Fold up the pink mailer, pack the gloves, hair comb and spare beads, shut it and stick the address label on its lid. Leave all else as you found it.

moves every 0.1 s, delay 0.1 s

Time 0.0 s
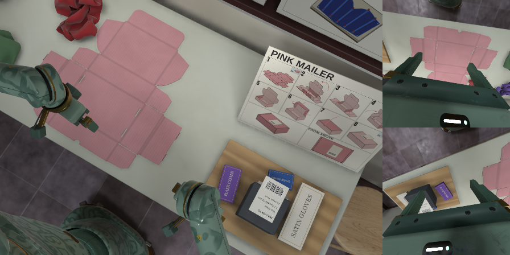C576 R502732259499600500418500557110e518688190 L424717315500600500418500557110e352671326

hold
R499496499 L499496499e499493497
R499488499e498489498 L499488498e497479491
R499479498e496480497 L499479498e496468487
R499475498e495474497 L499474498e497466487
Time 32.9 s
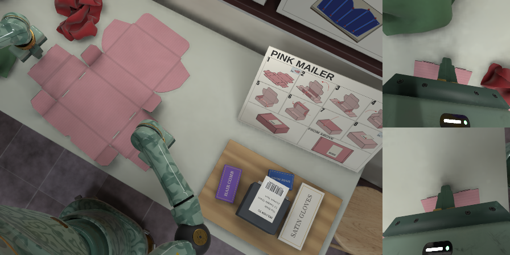C576 R475782298510599491437500422000e499730237 L363782389490599508563500578000e317712334

R493504503 L505502496
R492503504 L505502496499500500500
R493503504
L503502498
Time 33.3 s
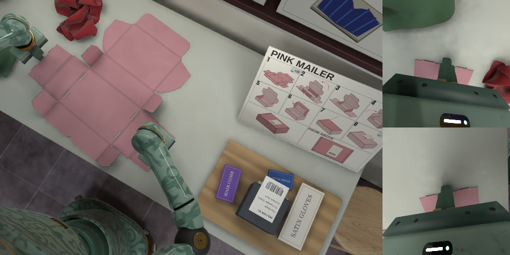C576 R474782298509599493437501422000e498731237 L364782387492599507562500578000e317712334

hold
hold
R495501503500500501500 L504500497500500500500
R495499503499500500500 L505498497500500501500
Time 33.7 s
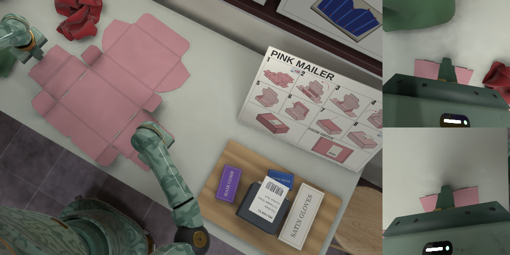C576 R474782299509599493437500422000e498731238 L364782387491599507562500578000e317712334

R495497502499500499500 L505497497501501501500
R495496502499500499500 L506495497501501501500
R495494502499500498500 L505494496502501502500
R495494502498500497500 L506494496503500503500
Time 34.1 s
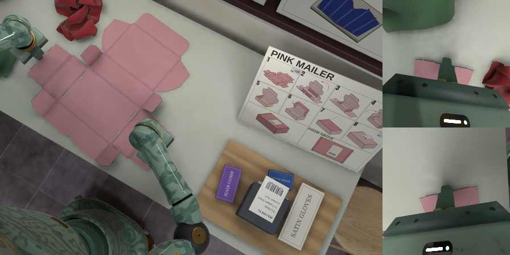C576 R474782299512599490437500422000e498729240 L364781387488599510562500578000e317711334

R494494502496500496500 L506495496503500504500
R494493502496500495500 L506494497504500505500
R494492503496500495500 L506493496504501505500
R494492503495500495500 L507493496504501505500
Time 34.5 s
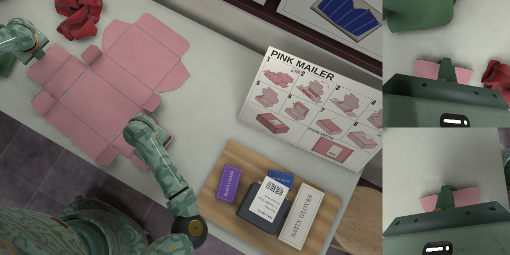C576 R474780299520597484437500422000e496725244 L364779387480597516562500579000e318710335

R494492503495500494500 L507493495504500506500
R494492504495500493500 L507493495505500506500
R493491504495500493500 L508492495506501506500
R492491504494499493500 L508492495506501507500
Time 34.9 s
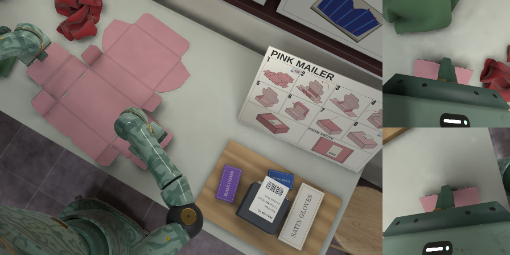C576 R473777299530592476437500422000e493719251 L364776387470592524562500578000e321709336

R492491505494499493500e484480521 L509492495506500508500e513494504
R491491505494500492500e481476523 L509492494506500508500e514493504
R491491506493500491500e476475524 L510492493506501508500
R490491506493500491500e472477523 L511493493506501508500
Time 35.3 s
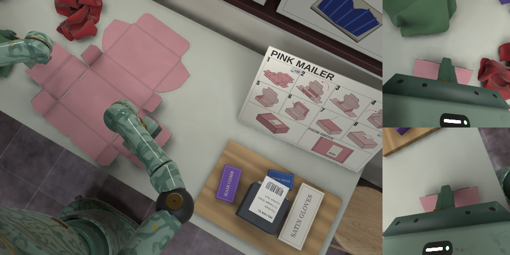C576 R472773300542585467438500422000e487711260 L366772386458584534562500578000e325707337

R490491507493500491500e468481522 L511493493507500509500
R491493506494501492500 L510494494506500508500
R498498501501500501500 L503499499499500499500
R506504495509500511500 L494505505491500489500
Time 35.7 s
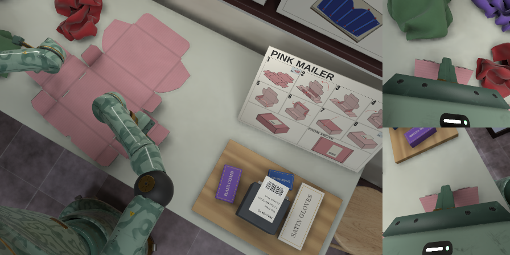C576 R470769302553573457437500422000e475702268 L368768384446573543562500578000e332705338

R510509492513500516500 L490509508488500484500
R511510491513500516500 L489510508488500483500
R508514492512500516500 L490513506488500483500
R506517495512500516500 L492517505488500484500
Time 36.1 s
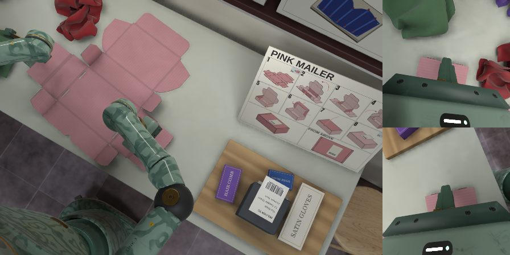C576 R473772299539587468437500422000e490706258 L365771387461586531562500578000e324706337

R503522498512500515500 L496522502488500485500
R501523500512500514500 L499524499489500485500
R497516502508500510500 L502516497493500490500
R494506503504500505500 L505505496497500495500
